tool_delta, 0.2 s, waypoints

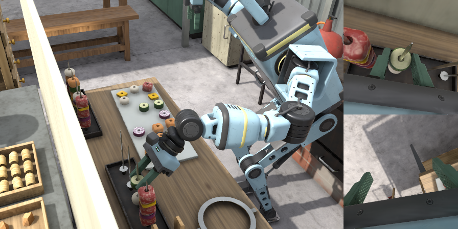R 108 612 1542, 0 100 0, 20 0 -98, 110. L -77 730 689, -65 70 -29, -41 0 91, 38. Base. Camera 848, 1 59 81, 100 -2 0

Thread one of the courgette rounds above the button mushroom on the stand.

R500500500 L477500523500500500498 B500500500
